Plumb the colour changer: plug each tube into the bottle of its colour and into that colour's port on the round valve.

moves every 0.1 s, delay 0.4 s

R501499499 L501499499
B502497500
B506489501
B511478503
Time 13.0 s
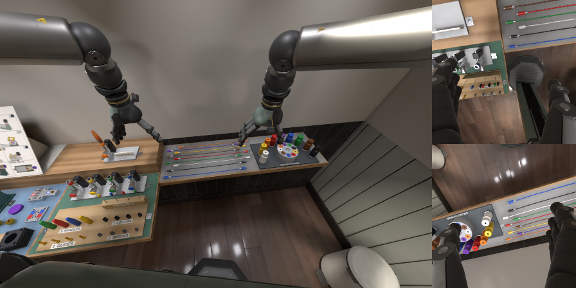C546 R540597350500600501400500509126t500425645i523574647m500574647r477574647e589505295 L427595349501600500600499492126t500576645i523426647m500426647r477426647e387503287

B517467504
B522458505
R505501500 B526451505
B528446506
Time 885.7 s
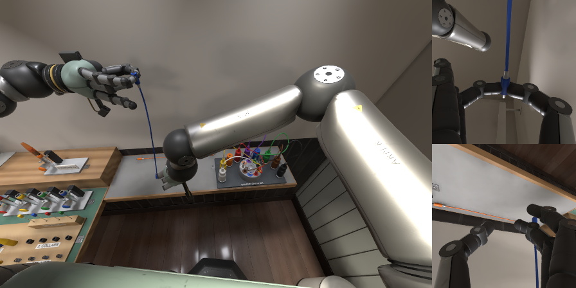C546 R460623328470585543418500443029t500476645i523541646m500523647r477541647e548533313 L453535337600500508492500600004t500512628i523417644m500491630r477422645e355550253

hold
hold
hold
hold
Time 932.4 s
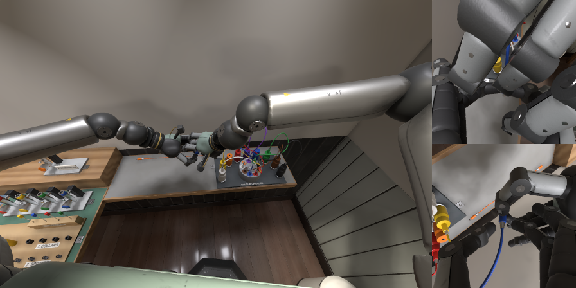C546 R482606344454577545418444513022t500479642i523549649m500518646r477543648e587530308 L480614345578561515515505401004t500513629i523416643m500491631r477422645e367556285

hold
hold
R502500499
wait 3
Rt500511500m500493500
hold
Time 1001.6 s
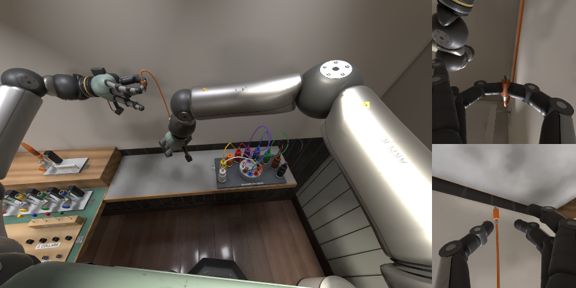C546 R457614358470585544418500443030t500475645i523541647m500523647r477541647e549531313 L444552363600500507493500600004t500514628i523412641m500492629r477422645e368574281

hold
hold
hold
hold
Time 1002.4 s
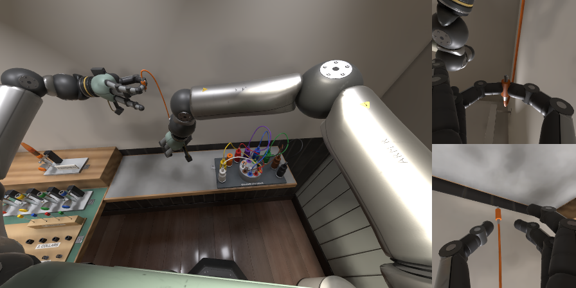C546 R457614358470585544418500443030t500475645i523541647m500523647r477541647e549531313 L444552363600500507493500600004t500514628i523412641m500492629r477422645e368574281

hold
R500502504500500499500
R499506509
R498509512501501499500
R497510513501501499500
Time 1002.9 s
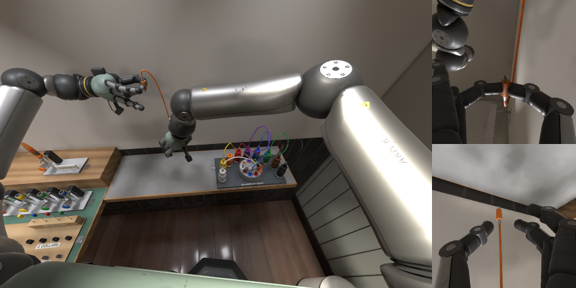C546 R457614358470585544418500443030t500475645i523541647m500523647r477541647e549531313 L444552363600500507493500600004t500514628i523412641m500492629r477422645e368574281

R497508510500500499500
R498506508
R499504505
R499502502
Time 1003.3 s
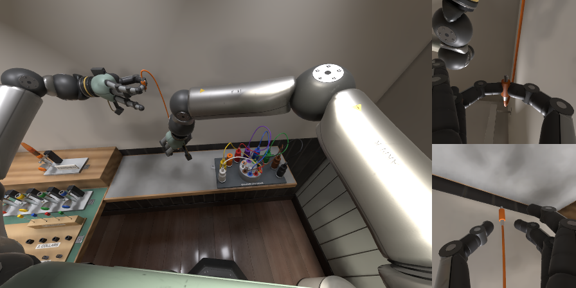C546 R456616362471585544417501444030t500475645i523541647m500523647r477541647e546533313 L444552363600500507493500600004t500514628i523412641m500492629r477422645e368574281

R500500500
hold
hold
hold
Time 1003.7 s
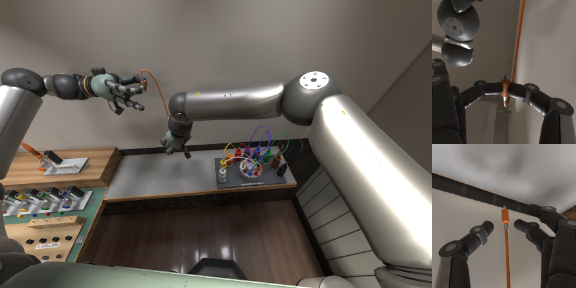C546 R455620366472585544417502444030t500475645i523541647m500523647r477541647e543535313 L444552362600500507493500600004t500514628i523412641m500492629r477422645e368574281

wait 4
R499499499
R498500499 Lt500485491m500526478
R499500498
hold
hold
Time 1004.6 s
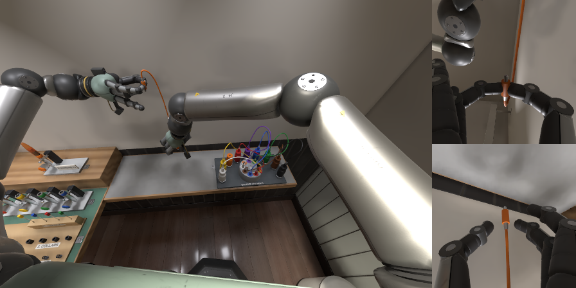C546 R454620366472585544417502444030t500475645i523541647m500523647r477541647e543536313 L444552363600500507493500600004t500514628i523412641m500492629r477422645e368574281

hold
Rt500515500m500490500r500515500
hold
Rm500490500r500514499
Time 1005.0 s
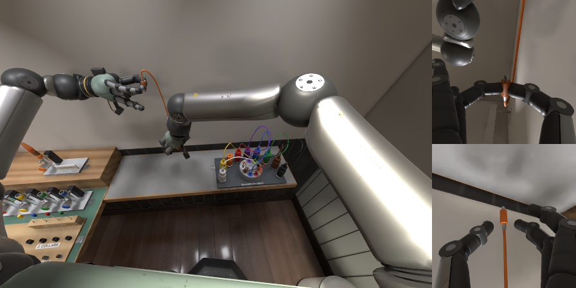C546 R454620366472585544417502444030t500475645i523541647m500523647r477541647e542536313 L444552363600500507493500600004t500514628i523412641m500492629r477422645e368574281

Rm500489499r500510499
Rr500508500
Rt500502500m500492498r500506500
Rt500504499m500490496r500505500
Rt500506498m500487494
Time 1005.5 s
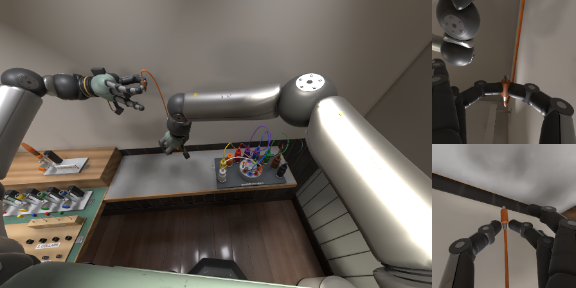C546 R454620366472585544417502444007t500488645i523541647m500513647r477556647e542536313 L444552363600500507493500600004t500514628i523412641m500492629r477422645e368574281

Rt500508498m500485493
Rt500509497m500484492
Rt500511496m500484492r500501500
Rt500512495
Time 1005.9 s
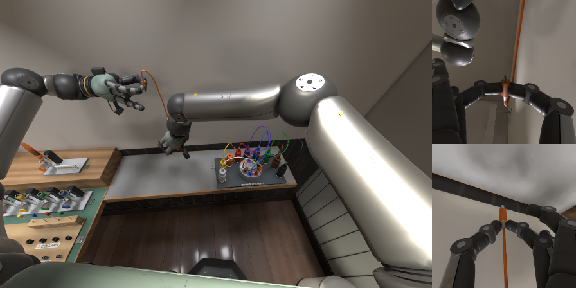C546 R454620366472585544417502444003t500488646i523541647m500509647r477564647e542536313 L444552363600500507493500600004t500514628i523412641m500492629r477422645e368574281

Rt500489500m500509500
Rt500486499m500508499
Rt500489497m500508499
Rt500488499m500510500
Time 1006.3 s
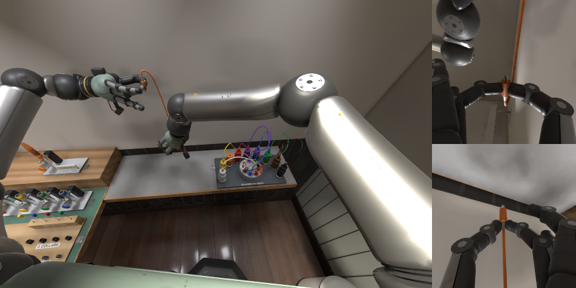C546 R454620366472585544417502444002t500489646i523541647m500508646r477565647e542536313 L444552363600500507493500600004t500514628i523412641m500492629r477422645e368574281

Rt500497500m500506501
Rt500500501m500503501
Rt500503501
hold
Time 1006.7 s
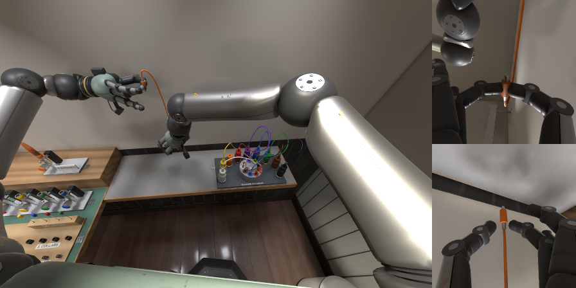C546 R454620366472585544417502444019t500479644i523541647m500516645r477566647e542536313 L444552363600500507493500600004t500514628i523412641m500492629r477422645e368574281

Rt500502500
hold
hold
hold
hold
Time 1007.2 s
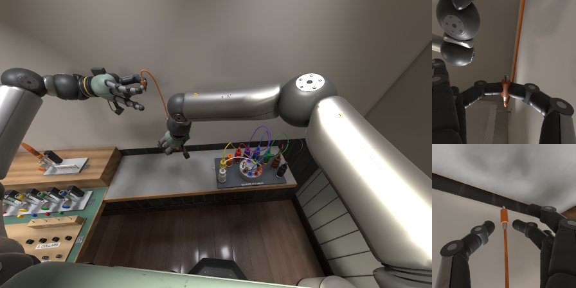C546 R454620366472585544417502444025t500477645i523541647m500520646r477566647e542536313 L444552363600500507493500600004t500514628i523412641m500492629r477422645e368574281

hold
hold
hold
R501498498
R500498497501500501500
R501498497
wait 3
Rt500512500m500490500
hold
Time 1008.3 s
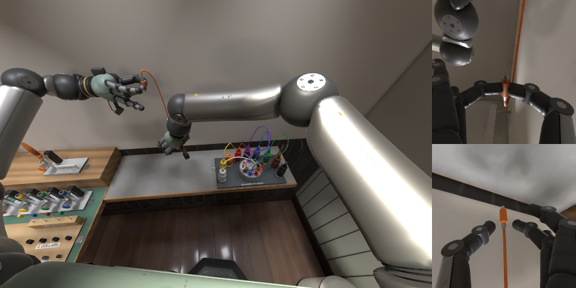C546 R453620366471585545417502444024t500478645i523541647m500520646r477566647e543536313 L444552363600500507493500600004t500514628i523412641m500492629r477422645e368574281

Rm500490500
Rm500492499
hold
Rt500504499m500492497
Rt500506499m500490496
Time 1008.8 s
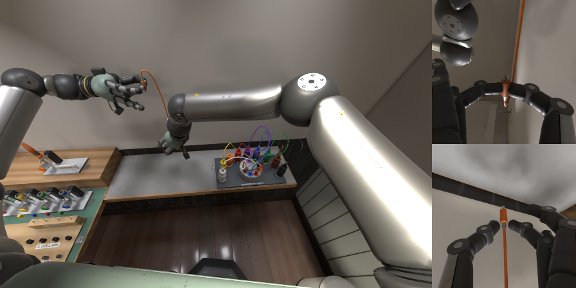C546 R453620366471585545417502444008t500487645i523541647m500512647r477566647e543536313 L444552363600500507493500600004t500514628i523412641m500492629r477422645e368574281

Rt500507498m500488495
Rt500509497m500486493
Rt500509496m500484492
Rt500510496
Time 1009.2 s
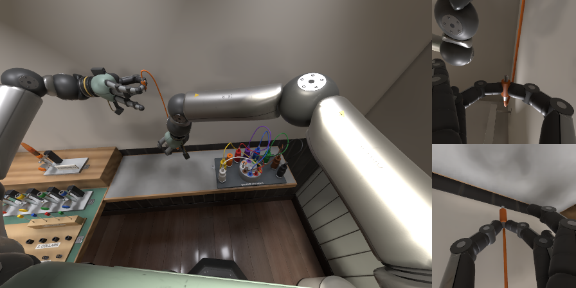C546 R453620366471585545417502444003t500489645i523541647m500509647r477566647e543536313 L444552363600500507493500600004t500514628i523412641m500492629r477422645e368574281

hold
Rt500489500m500509500
Rt500487499m500508499
Rt500489497m500508499
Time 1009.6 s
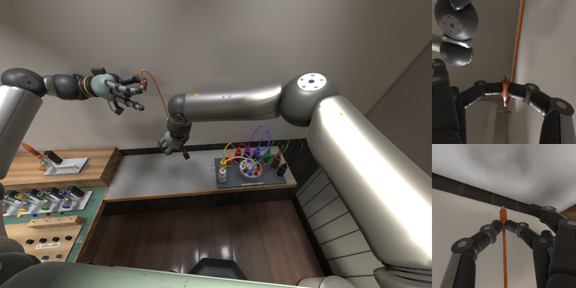C546 R453620366471585545417502444001t500489646i523541647m500508646r477566647e543536313 L444552363600500507493500600004t500514628i523412641m500492629r477422645e368574281

Rt500489499m500510500
Rt500496500m500506501
Rt500500501m500503501
Rm500500501
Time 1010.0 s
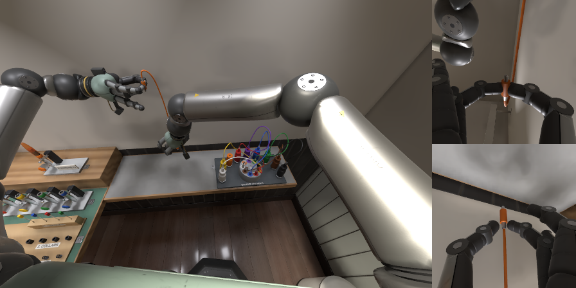C546 R453620366471585545417502444014t500482645i523541647m500514645r477566647e543536313 L444552363600500507493500600004t500514628i523412641m500492629r477422645e368574281

hold
Rt500502500
hold
hold
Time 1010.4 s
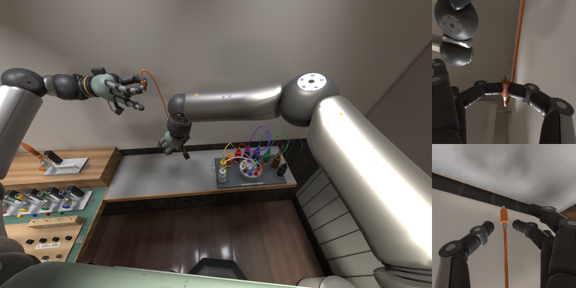C546 R453620366471585545417502444026t500477645i523541647m500520646r477566647e543536313 L444552363600500507493500600004t500514628i523412641m500492629r477422645e368574281

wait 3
Lt500485492m500526477
hold
R500499499
R499500499
hold
R500500499
hold
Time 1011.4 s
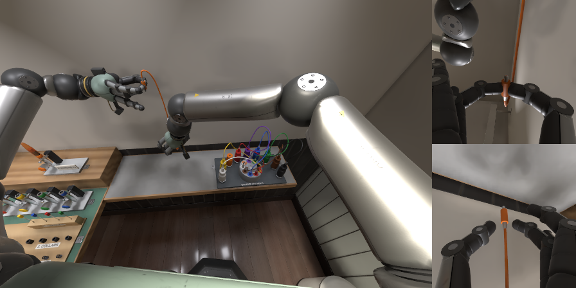C546 R453620366471585545417502444023t500479645i523541647m500520646r477566647e543536313 L444552363600500507493500600004t500514628i523412641m500492629r477422645e368574281

hold
hold
Rt500512500m500490500
hold
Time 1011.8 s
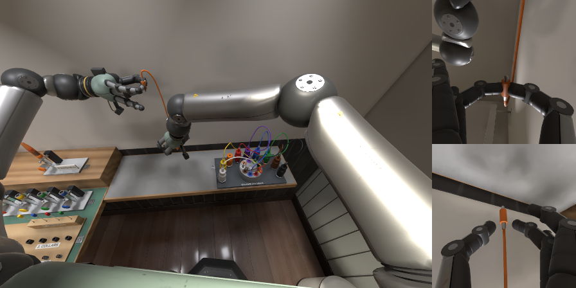C546 R453620366472585545417502444023t500479645i523541647m500520646r477566647e542536313 L444552363600500507493500600004t500514628i523412641m500492629r477422645e368574281

Rt500510500m500489499
Rm500493499
Rt500503500m500494498
Rt500504500m500490497
Rt500506499m500487495
Rt500507498m500486494
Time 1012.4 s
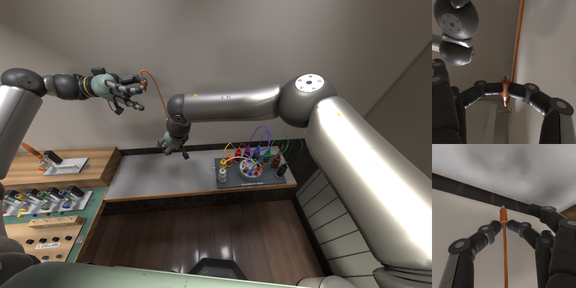C546 R453620366471585545417502444005t500488645i523541647m500511647r477566647e542536313 L444552363600500507493500600004t500514628i523412641m500492629r477422645e368574281

Rt500509497m500485493
Rt500511495m500484492
Rt500512494
hold
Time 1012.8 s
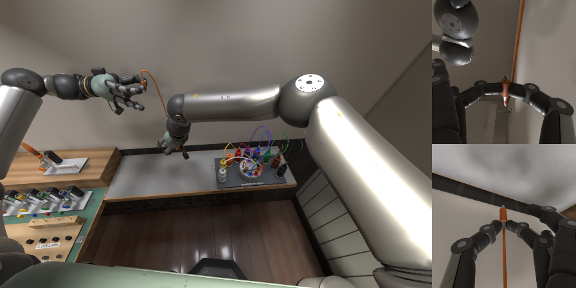C546 R453620366471585545417502444002t500488646i523541647m500509647r477566647e542536313 L444552363600500507493500600004t500514628i523412641m500492629r477422645e368574281

Rt500501499i500503500m500497498r500493500
Rt500502499m500495498r500488502
Rt500503498m500492496r500488501
Rt500505498m500489495r500489500
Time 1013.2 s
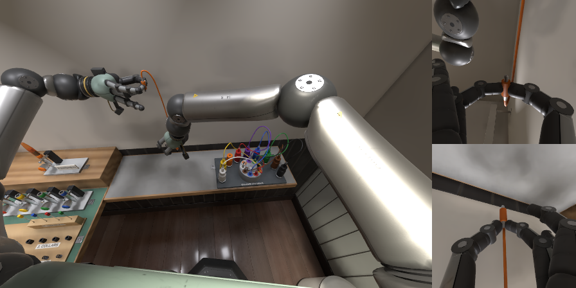C546 R453620366471585545417502444001t500489646i523541647m500508647r477566647e542536313 L444552363600500507493500600004t500514628i523412641m500492629r477422645e368574281

Rt500506497m500487494r500492499
Rt500508497m500485493r500493499
Rt500509497m500484493
hold
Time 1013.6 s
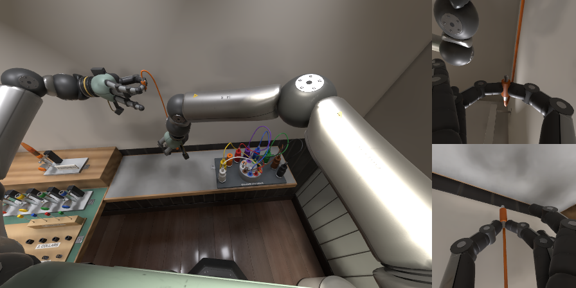C546 R453620366471585545417502444003t500489645i523544647m500509646r477556648e542536313 L444552363600500507493500600004t500514628i523412641m500492629r477422645e368574281

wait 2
R510491498500501500500e506494500 L506499497500499500500
R521482498499503500500e515487500 L511499496
R532473498499505500500e525481499 L516498495
R539469497500506500500e530479498 L519499495501499500500
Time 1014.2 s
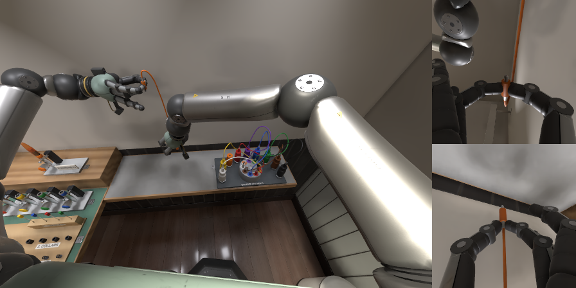C546 R453620366471585545417502444001t500489645i523544647m500508646r477546647e542536313 L444552363600500507493500600004t500514628i523412641m500492629r477422645e368574281

R542466497500507500500e533479496 L520499494
R544468496499508500500e534480494 L521500493
R546473496499509500500 L522501493500499499500
R549478496499510500500 L524503494
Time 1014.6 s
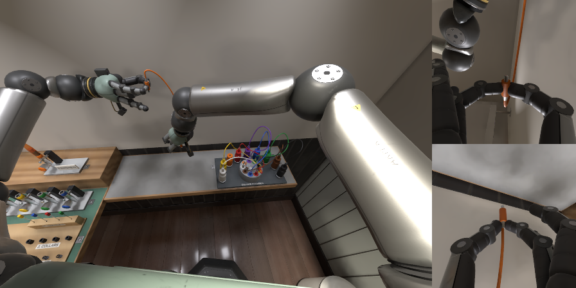C546 R461614366473585545415501447001t500489645i523544647m500508646r477546647e549531313 L448552362600500508492500600004t500514628i523412641m500492629r477422645e369577281

R551485495499511500500 L525508494501499499500
R554490496499512499500 L526513493
R554496496499513499500e531496491 L527518492501498500500
R553498495499514500500e530497490 L527521493
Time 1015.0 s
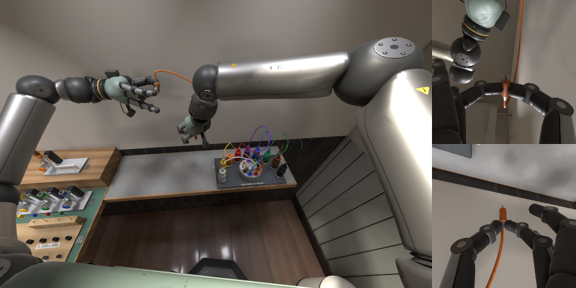C546 R477602365477585547410501456001t500489645i523544647m500508646r477546647e565522310 L455552360600499509491499600004t500514628i523412641m500492629r477422645e371582281

R552499494499514500500e530498489 L526523493500499499500
R553500495499514499500e528493486 L527525493500499499500
R551507496499513499500e523492486 L527525493
R546516495499512500500e521501490 L526527493501499500500
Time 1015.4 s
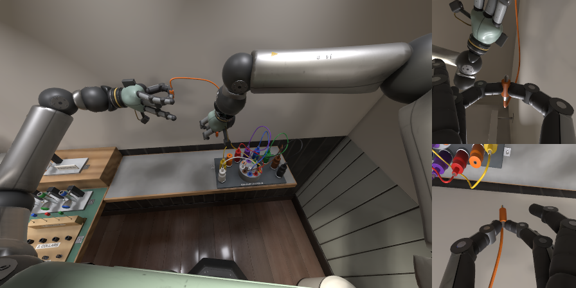C546 R502596363487586550403500474001t500489645i523544647m500508646r477546647e580519306 L467558358599498511489498599004t500514628i523412641m500492629r477422645e374589280

R533530496500508500500e516514498 L525528493501498500500
R517542497500504500500e506523507 L524526494
R507547499e500526511 L523526495500499499500
R502545499e498531512 L521524495
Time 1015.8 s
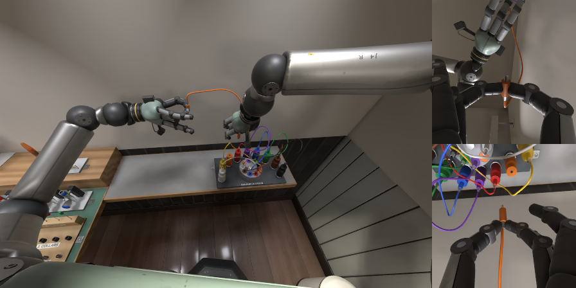C546 R525598362498587550400500495001t500489645i523544647m500508646r477546647e593517300 L478569355599497513487498599004t500514628i523412641m500492629r477422645e377597279

R500540498e499531510 L518522495501499500500
R500533498500500500500 L517519495501499500500
R501526498 L515515495
R501520498 L512513496500499500500
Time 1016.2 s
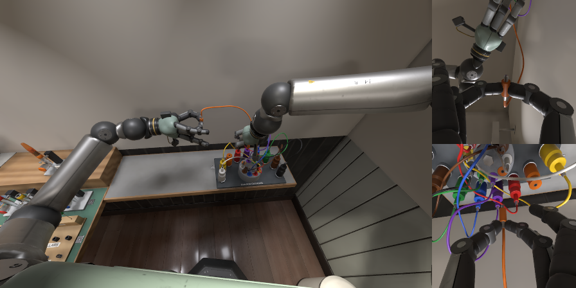C546 R534614361502587550400500503001t500489645i523544647m500508646r477546647e597525301 L488581353599496515485498599004t500514628i523412641m500492629r477422645e382604277

R500511499 L507507497
hold
hold
hold
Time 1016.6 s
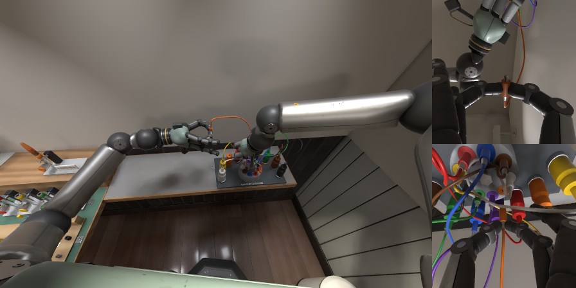C546 R534629361502587550400501503001t500489645i523544647m500508646r477546647e597535305 L496590352599496516484497599004t500514628i523412641m500492629r477422645e386609276

L500499499
hold
L500499500
hold
L500499499
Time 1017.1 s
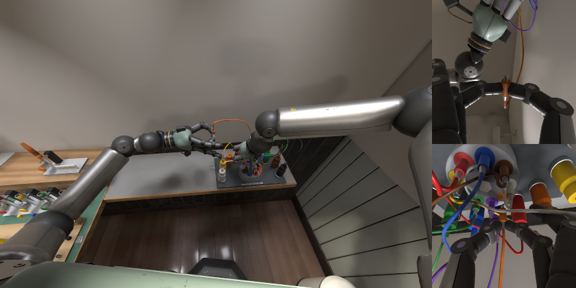C546 R534632361502587550400500503001t500489645i523544647m500508646r477546647e597537305 L497592351599496517483497599004t500514628i523412641m500492629r477422645e386610275

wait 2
R500501498501498500500
R500504498502496500500
R500507498502494501500
R500507498503493501500
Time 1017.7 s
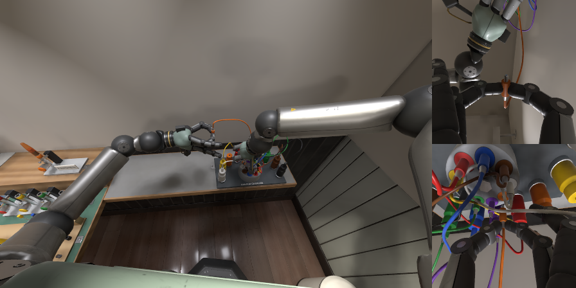C546 R534632361502587550400500503001t500489645i523544647m500508646r477546647e597537305 L497592351599496517483497599004t500514628i523412641m500492629r477422645e386610276

R500505498503494501500
R500503498501496501500
R500501499500498500500
R500500499
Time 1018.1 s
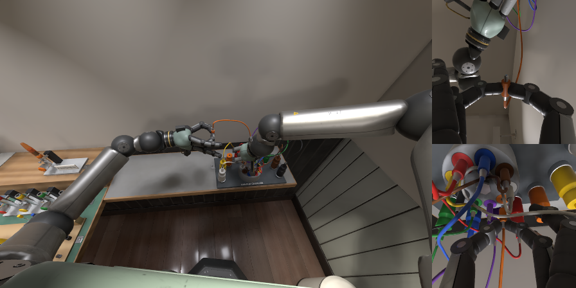C546 R534635361498586552400500496001t500489645i523544647m500508646r477546647e599539304 L497592351599496517483497599004t500514628i523412641m500492629r477422645e386610276

hold
hold
R501501500501500500500
R501503501
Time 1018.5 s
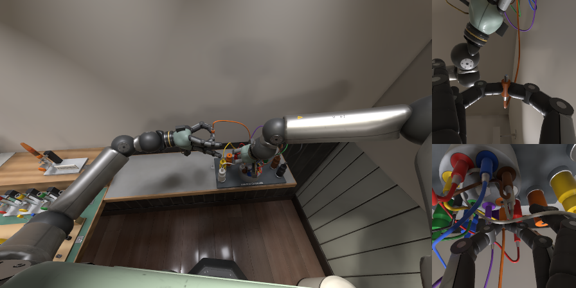C546 R533636361495585553400500491001t500489645i523544647m500508646r477546647e601540303 L497592351599496517483497599004t500514628i523412641m500492629r477422645e386610276

R501504500
R501504500
R500503499
R500502499
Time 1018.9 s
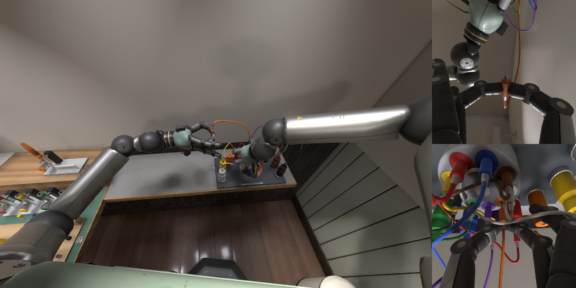C546 R534636361495584553400500491001t500489645i523544647m500508646r477546647e601541303 L497592351599496517483497599004t500514628i523412641m500492629r477422645e386610276

R501503498
R501503499
R501503499
Rt500503499m500497499
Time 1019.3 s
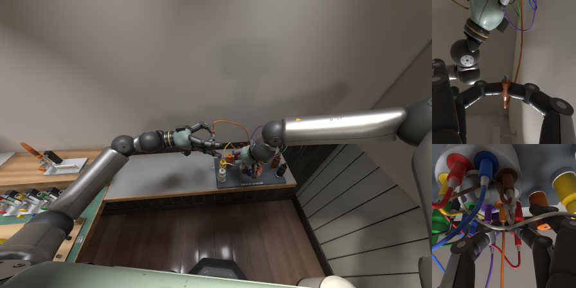C546 R534638361495584554400500491001t500489645i523544647m500508646r477546647e601542304 L497592351599496517483497599004t500514628i523412641m500492629r477422645e386610276

Rt500505498m500496498
Rt500506498m500494497
Rt500508497m500491496
Rt500508497m500488495
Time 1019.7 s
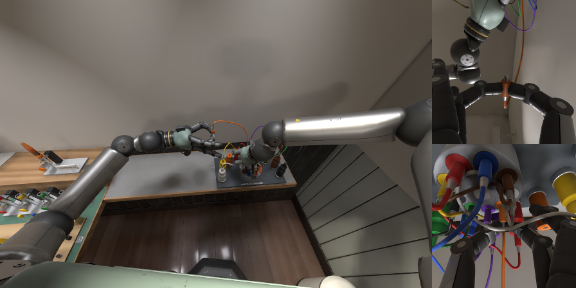C546 R534639362495584554400500491001t500489645i523544647m500508646r477546647e601542304 L497592352599496517483497599004t500514628i523412641m500492629r477422645e386610276

R501503497t500509497m500486494
R500503496
R500504496
R501505497
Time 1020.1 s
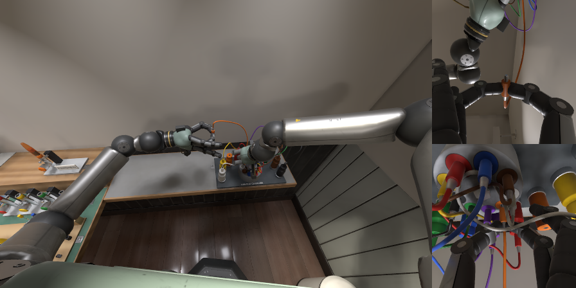C546 R534639362495584554400500491002t500489645i523544647m500509646r477546647e601542304 L497592352599496517483497599004t500514628i523412641m500492629r477422645e386610276

hold
R501505498t500501500m500494499
Rm500492498
Rt500502499m500489497
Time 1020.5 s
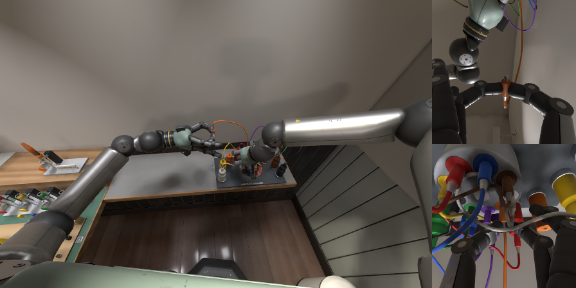C546 R534639361495584554400500491001t500490645i523544647m500509646r477546647e601543304 L497592352599496517483497599004t500514628i523412641m500492629r477422645e386610276

R501505497m500487495
Rt500505498m500485494
Rt500508497m500485493
hold
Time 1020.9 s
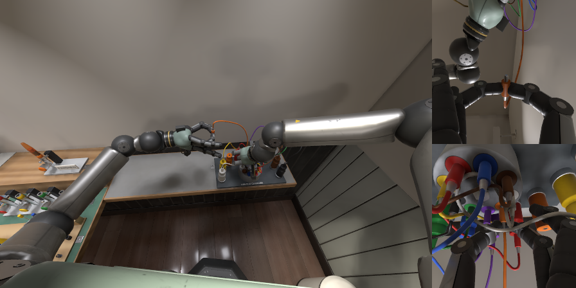C546 R534639362495584554400500491002t500489646i523544647m500509647r477546647e601543304 L497592352599496517483497599004t500514628i523412641m500492629r477422645e387610276

hold
R501506497
R501508497e497501502
R502509497
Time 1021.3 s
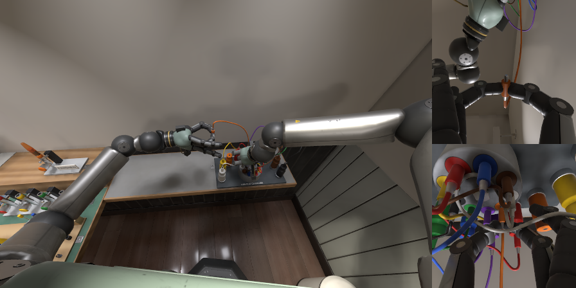C546 R534639362495584554400500491001t500487646i523544647m500507646r477546647e601543304 L497592352599496517483497599004t500514628i523412641m500492629r477422645e386610276

R502511497t500505499m500499499
Rt500508498m500499498
Rt500510498m500498498
Rt500511497m500494497
Rm500490497
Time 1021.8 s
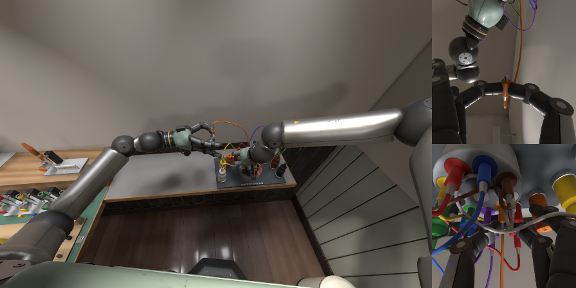C546 R534640362495584555400500491001t500488645i523544647m500507646r477546647e601543304 L497592352599496517483497599004t500514628i523412641m500492629r477422645e387610276

Rt500507498m500488497
hold
R501511497
R501513497
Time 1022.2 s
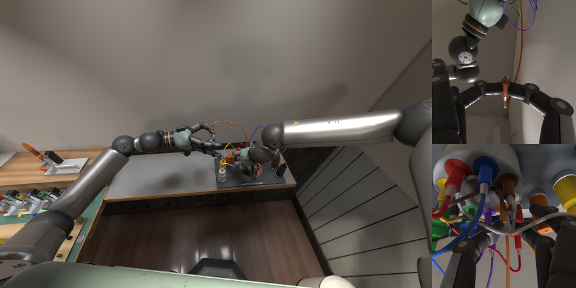C546 R534640362495584555400500491002t500492645i523544646m500512646r477546647e601543305 L497592352599496517483497599004t500514628i523412641m500492629r477422645e387610276

R502515496
R502517496
R502517496t500498500m500492498
Rt500496501m500487497
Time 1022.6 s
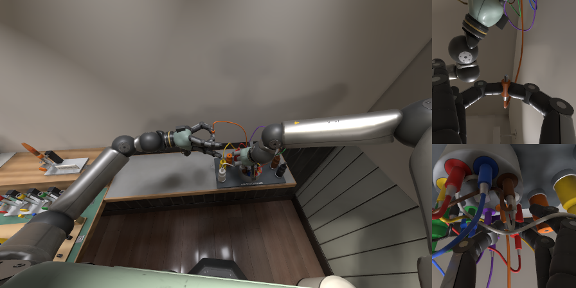C546 R534640362495583555400500491002t500492645i523544646m500512647r477546647e601543305 L497592352599496517483497599004t500514628i523412641m500492629r477422645e387610276

Rt500495501
hold
Rt500504499m500486495
Rt500510497m500484493
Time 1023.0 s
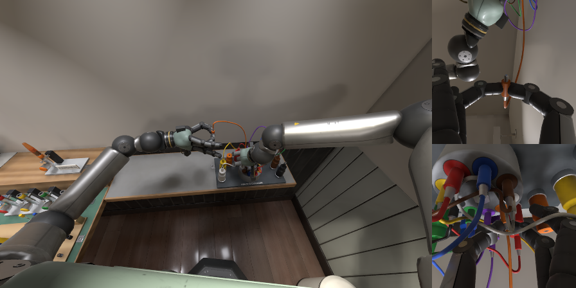C546 R534641362494583556400499491003t500491644i523544647m500511646r477546647e601544305 L497592352599496517483497599004t500514628i523412641m500492629r477422645e387610277

hold
hold
hold
hold
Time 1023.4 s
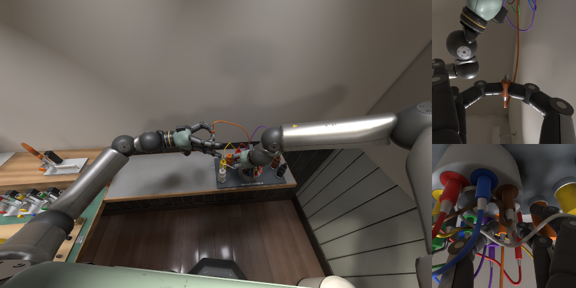C546 R534644361495584554400499491007t500484646i523545646m500509647r477546647e601545304 L497592352599496517483497599004t500514628i523412641m500492629r477422645e387610276

Rt500501498m500507500 Lt500485492m500526476
Rt500501496m500508499
Rt500501495m500508499
Rm500507499
Rm500501501
